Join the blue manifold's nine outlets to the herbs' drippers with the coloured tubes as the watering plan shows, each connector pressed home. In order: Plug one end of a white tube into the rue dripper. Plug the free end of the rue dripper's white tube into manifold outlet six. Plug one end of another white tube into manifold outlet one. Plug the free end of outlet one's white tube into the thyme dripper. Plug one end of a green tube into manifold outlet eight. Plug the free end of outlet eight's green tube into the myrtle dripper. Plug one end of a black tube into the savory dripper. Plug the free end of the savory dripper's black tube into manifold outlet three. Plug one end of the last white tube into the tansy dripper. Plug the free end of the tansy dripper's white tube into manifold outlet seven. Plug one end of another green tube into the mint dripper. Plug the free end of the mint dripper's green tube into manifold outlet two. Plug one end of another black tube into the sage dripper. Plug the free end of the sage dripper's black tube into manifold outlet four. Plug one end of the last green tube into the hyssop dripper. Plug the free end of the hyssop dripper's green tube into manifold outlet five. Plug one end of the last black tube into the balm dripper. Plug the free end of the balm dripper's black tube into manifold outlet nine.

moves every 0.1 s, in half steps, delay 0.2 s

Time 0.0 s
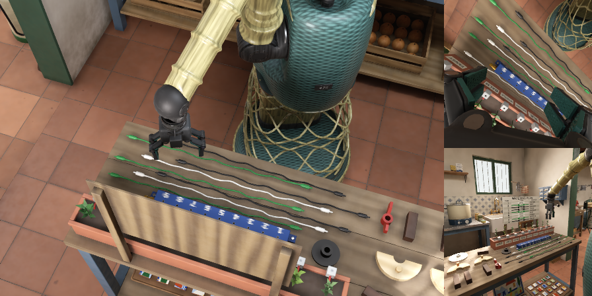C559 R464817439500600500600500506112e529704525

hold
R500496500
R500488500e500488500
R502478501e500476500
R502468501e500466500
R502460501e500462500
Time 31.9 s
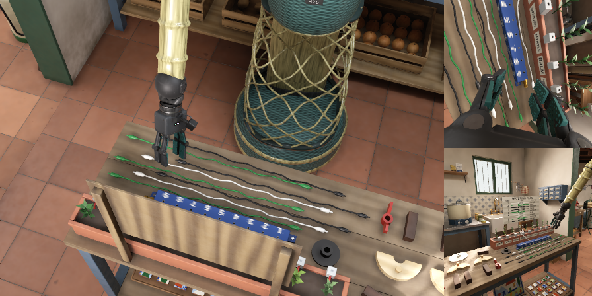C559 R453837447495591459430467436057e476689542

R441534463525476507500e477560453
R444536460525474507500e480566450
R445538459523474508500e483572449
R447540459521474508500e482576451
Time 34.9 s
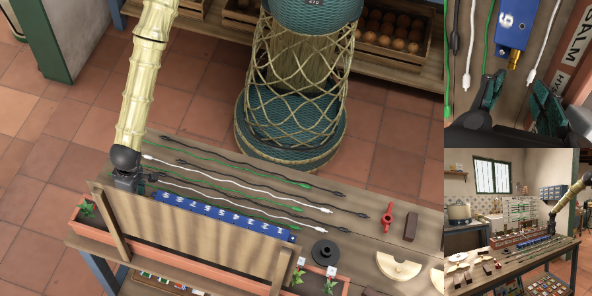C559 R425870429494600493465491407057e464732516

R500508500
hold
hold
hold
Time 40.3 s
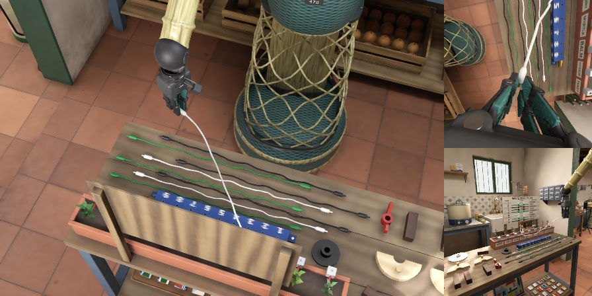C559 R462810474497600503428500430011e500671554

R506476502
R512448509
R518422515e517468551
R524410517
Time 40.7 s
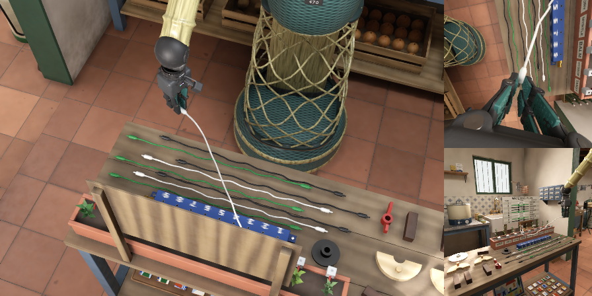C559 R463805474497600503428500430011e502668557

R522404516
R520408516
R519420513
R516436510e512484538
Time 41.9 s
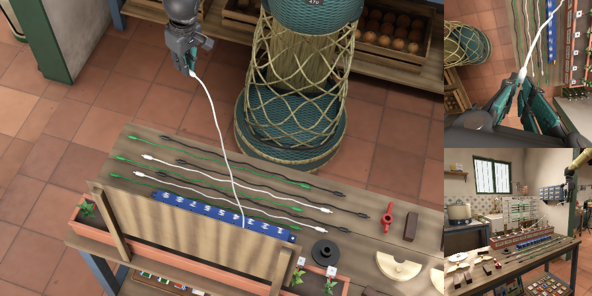C559 R471774480497600503428500430011e511658577

R481510493500498500500
R459524485500494500500
R436536477501492498500
R423544472500490500500
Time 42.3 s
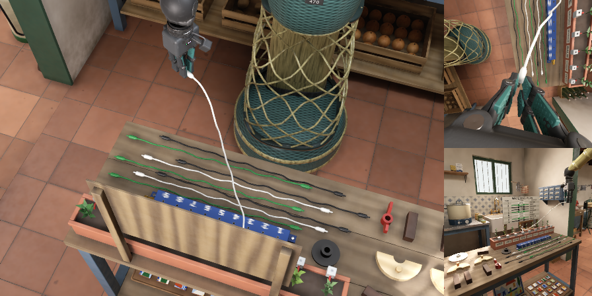C559 R466776478497600503430500429011e508660574

R419546470497488501500e429532461
R418546468497486501500e426536462
R416548467499486502500e430542459
R417554465499488502500
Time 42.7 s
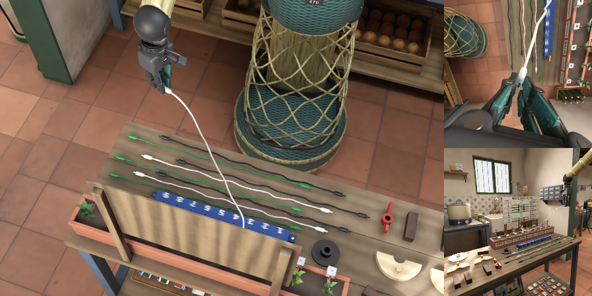C559 R449786472498600503436501423011e492667565

R425560462497488501500
R432564460497486501500
R438570460499486502500
R443572458499488502500
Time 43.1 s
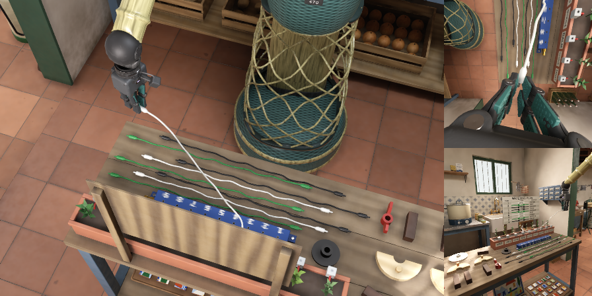C559 R431800464497600503444501417011e478678555

R444574456497488501500e444566454
R444574456497486501500e443570458
R444576456497486501500
R448578455497488501500
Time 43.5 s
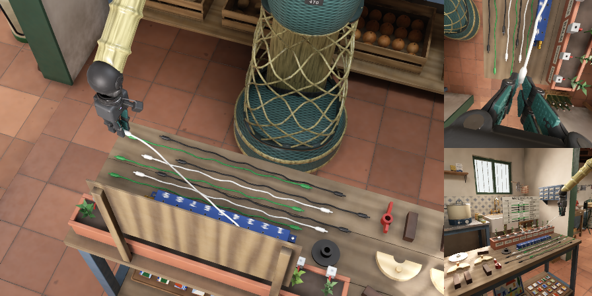C559 R420814456497600503451501413011e469689546

R458582459497488501500
R469586463497486501500
R483592466497488501500e473576458
R493596468497492501500e478576460
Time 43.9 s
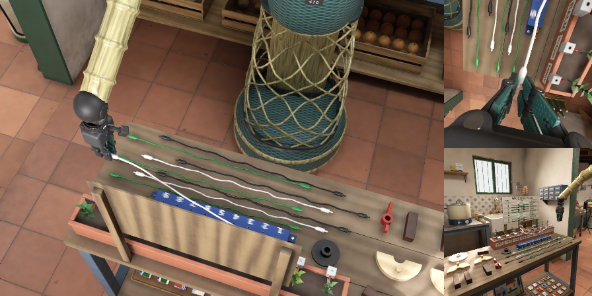C559 R409832446497600502460501408011e459706536

R501600468498494499500e487576459
R506598472e494574459
R515590478e498564465
R521580484e504552472
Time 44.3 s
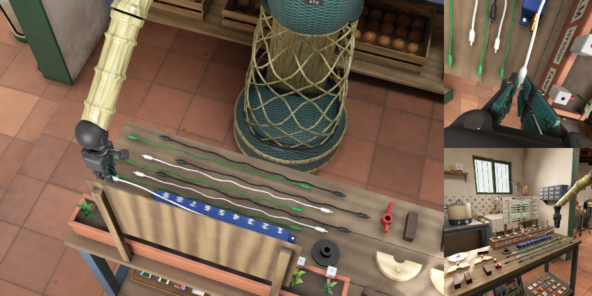C559 R407857439497600502466501406011e455728524

R523560489e506538477
R519542494499500502500e504526484
R512524496
R507514498
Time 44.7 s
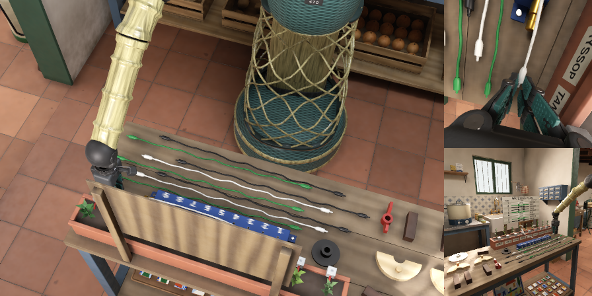C559 R411871436496600502466500406011e455737519

R504506499
hold
hold
hold
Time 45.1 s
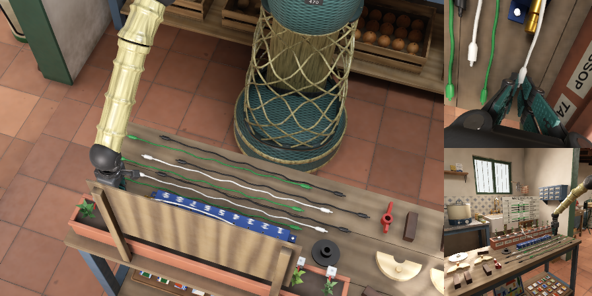C559 R412873436496600502466500406011e456738518

R502498501500500500510
R502498501500500500509
hold
R500498500
R507498498
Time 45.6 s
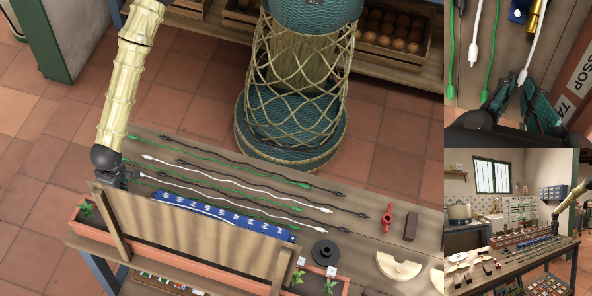C559 R412873436496600502466500406020e456738518

R519498494
R529498489
R537498486
R537498486
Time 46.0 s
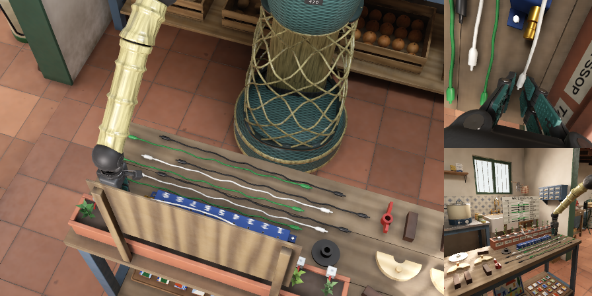C559 R416873435496600502466500406020e458737517

R531500490
R521502495
R509506499
R502506501
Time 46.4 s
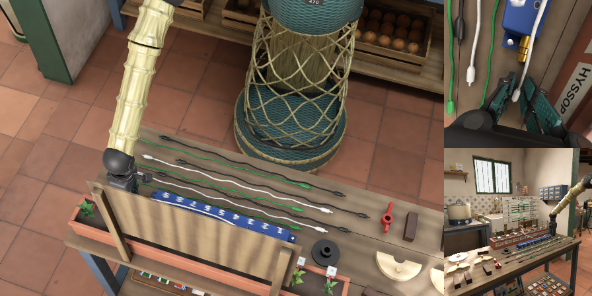C559 R422873433496600501466500406020e462736515

hold
R500502500
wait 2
R500502500500500500490
R500502500500500500490
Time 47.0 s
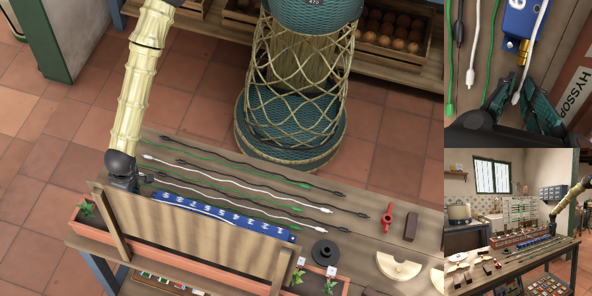C559 R422874433497600502466500406020e462737515

R500502500500500500484
hold
hold
hold
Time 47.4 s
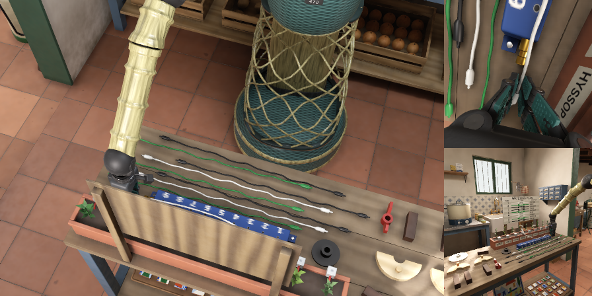C559 R422874433497600502466500406011e461737515

R502488501
R502464501497504501500
R503446499492512499500
R504448499486522497500
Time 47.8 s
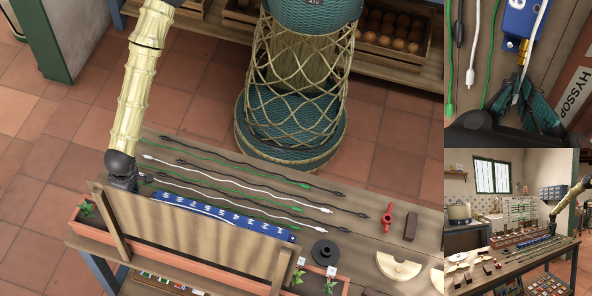C559 R422872433497600501465500406010e462734516

R506458500482528496500
R505466498480530497500
R508470496478532496500
R511468498478530496500
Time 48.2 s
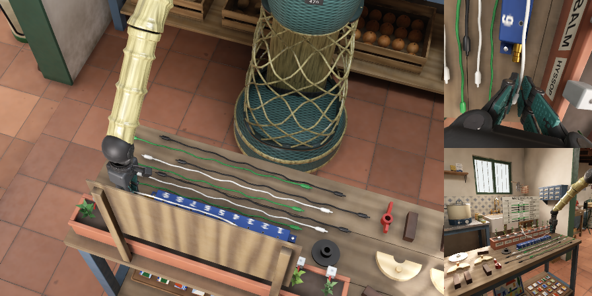C559 R423862432498599490449490414010e462724521

R513464498477528498500
R517462495475528497500
R521462495475528497500
R522462497475528497500
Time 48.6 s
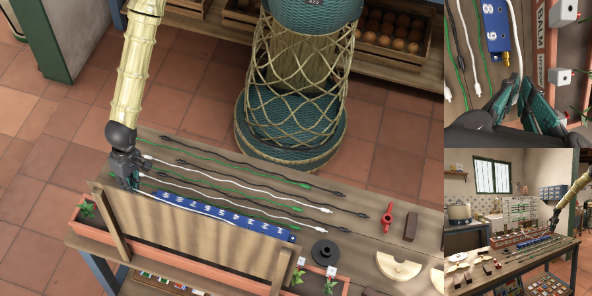C559 R425855431496596474431478431010e463714527

R525460496474528497500
R527456495472526496500
R530456494472524496500
R533458491472522494500
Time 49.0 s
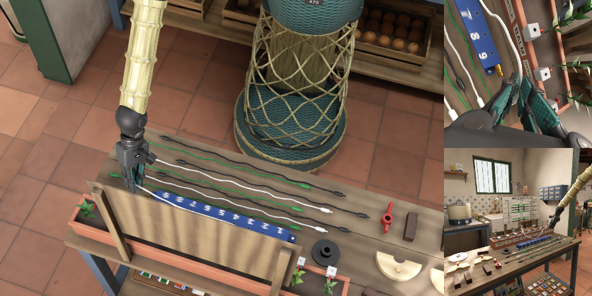C559 R430846430490589456418468453010e466704533

R538462488470522493500
R543466486470522493500
R549472484471520492500e490492516
R554478481469518491500e483502511
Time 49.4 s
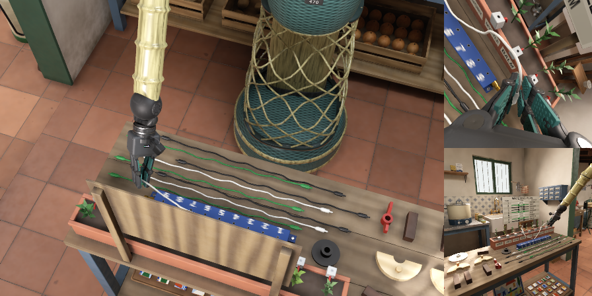C559 R438838428485578440410464476010e466699538

R556482480467518490500e476510508
R557486478468518488500e471520504
R557486478468518488500e468528501
R560488477468518488500e468534495
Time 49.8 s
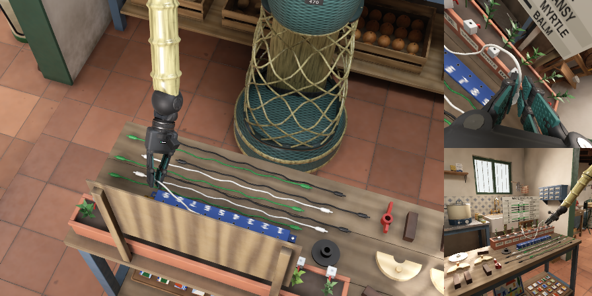C559 R450833424480564426405468498010e462700539

R561494478469516486500e469542486
R561500478467514486500e472550477
R560512482468514484500e476560468
R557526485469516485500e478572460
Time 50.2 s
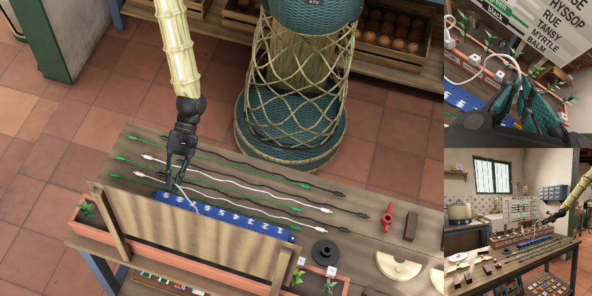C559 R463831419474547416404479518010e457708536

R559544485471514485500e489582449
R562562489475512487500e505588440
R555572490484508490500e515580442
R540576495
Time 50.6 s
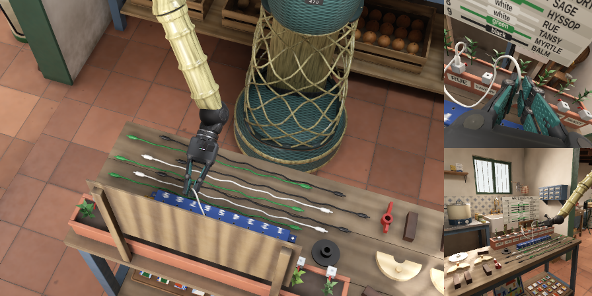C559 R475838416468532411405496532010e455724526

R523566500
R510546502
R506528502
R504516501
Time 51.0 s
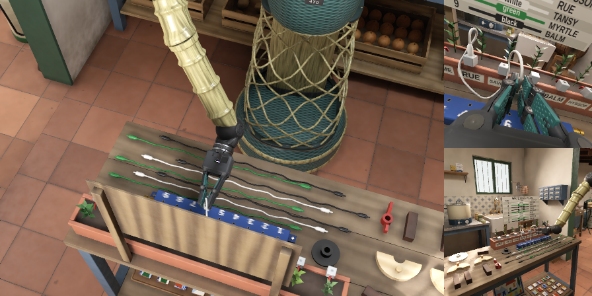C559 R483851415467529410406500535010e458735519

R502506501
hold
hold
R494508500
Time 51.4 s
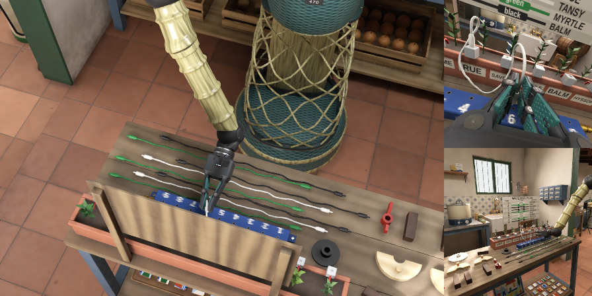C559 R483856415467529410406500534010e458738517

R488516498
R492518497503500499500
R498514499e507506494
R502514501500500500500
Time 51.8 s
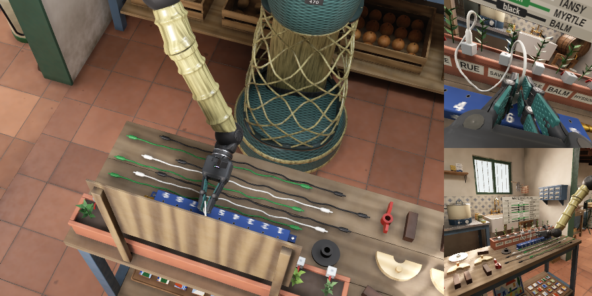C559 R482859415467530410406500534010e457740517

R502514501
R501510498
hold
hold
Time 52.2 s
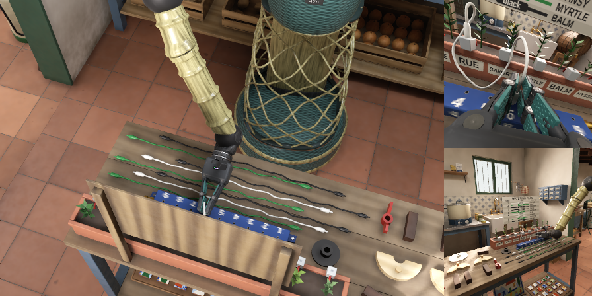C559 R482861415467529410406500534010e458742516

R500512500
R500518500
R500522500
R500526500
hold
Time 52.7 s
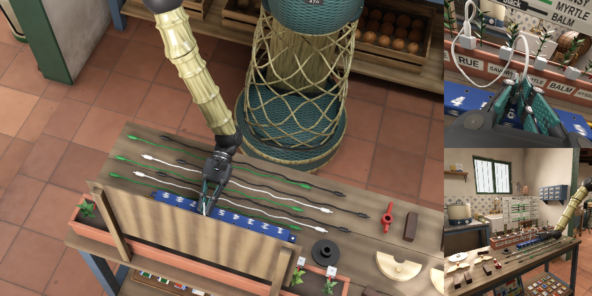C559 R482861415467529410406500534010e458743515

R500516500
R500510500
R501506498
R501504498
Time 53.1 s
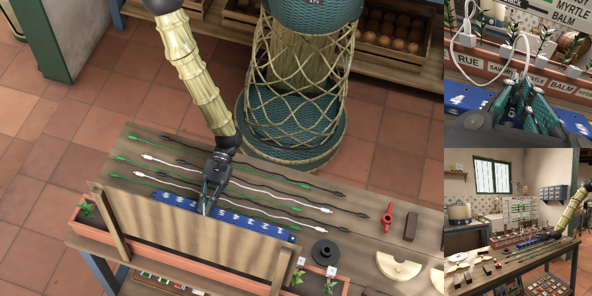C559 R482862415467528410406500534010e458744515

hold
hold
R500500500
hold
hold
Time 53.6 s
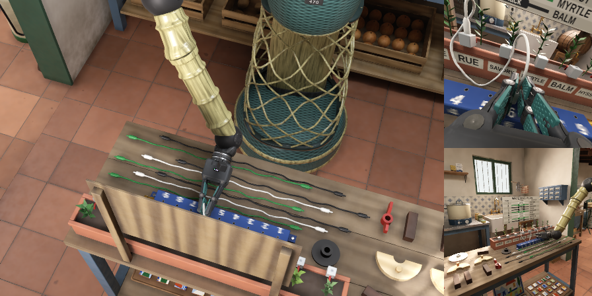C559 R482862415467529410406500534010e457743515

hold
R501500498500500500533
hold
hold
R502500501
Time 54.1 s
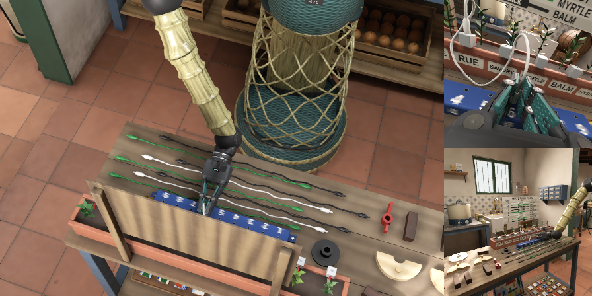C559 R482862415467530410406500534011e457743515

hold
hold
R503500510
R512500532
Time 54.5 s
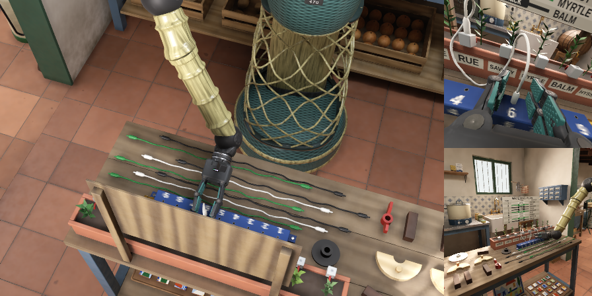C559 R482862415467530410406500534044e457743515

R521498554501502498500
R528492570503510491500e493480512
R527488572507516486500e493476514
R521484559509522480500e489476517
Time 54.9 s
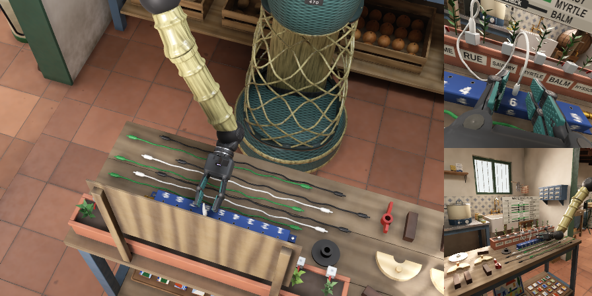C559 R485862424467531411407502536044e456741517

R515482546512526474500
R515478542512526473500
R515468542513526475500
R516460542513526475500
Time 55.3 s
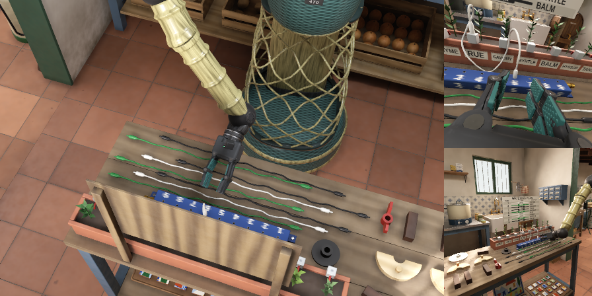C559 R489858436459543420415513551044e452736522

R521454542512526474500
R523452541512526474500e491458531
R534454529513526475500
R556464510514526473500
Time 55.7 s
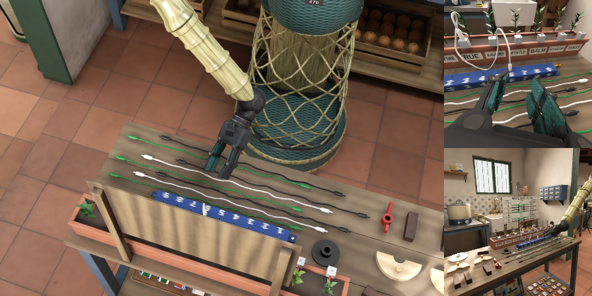C559 R493850446454558433430523568044e448728529

R570476489514528473500
R577486475513528475500
R581492466512526474500
R583496464512526474500
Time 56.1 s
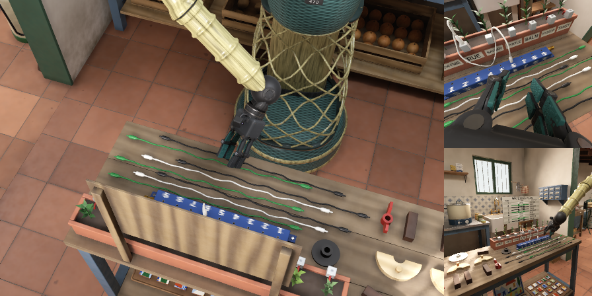C559 R505843447455573449451527583044e454725526

R584496463512526473500
R588494462512524473500
R591494461512524474500
R592494459512526474500
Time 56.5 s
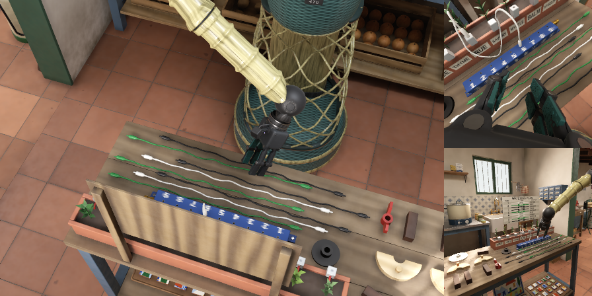C559 R524842439462586465474527593044e463729517

R594494458512526474500
R597496457510524474500
R599496455510524474500
R599494455510524474500
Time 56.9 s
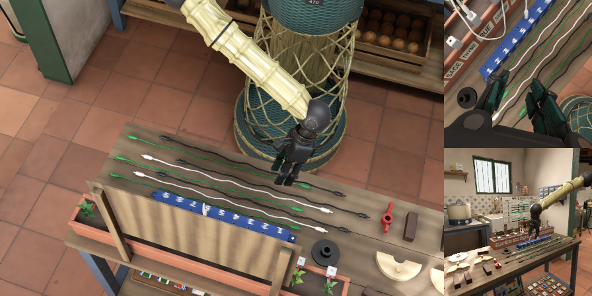C559 R545841430474594480498520598044e475737508

R596502459512524474500
R587524461512524474500
R569548468509524476500
R538568482506520479500
